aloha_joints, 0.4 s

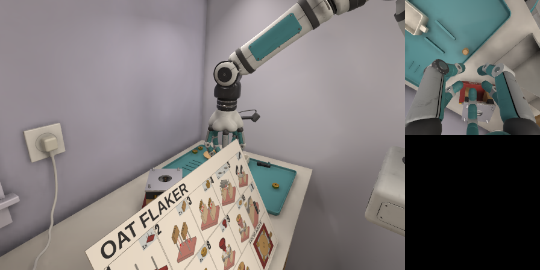R joints -21 26 103 -1 52 -71, 549 187 948, -2 -2 -100, -3 100 -2, 46, tips 0 -36 147, 28 -9 147, 16 23 147, -16 23 147, -27 -9 147. Torso joints 661. Base. Camera 166 722 1259, 62 -70 -36, -73 -68 4
[-0.367, 0.459, 1.800, -0.011, 0.908, -1.231, 0.29, 0.000, -0.036, 0.147, 0.028, -0.009, 0.147, 0.016, 0.023, 0.147, -0.016, 0.023, 0.147, -0.027, -0.009, 0.147, 0.661, 0.000, 0.000, 0.000]

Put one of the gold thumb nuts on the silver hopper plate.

[-0.300, 0.377, 1.940, -0.016, 0.851, -1.507, 0.22, 0.000, -0.026, 0.146, 0.023, -0.007, 0.146, 0.014, 0.019, 0.146, -0.014, 0.019, 0.146, -0.023, -0.008, 0.146, 0.661, 0.000, 0.000, 0.000]
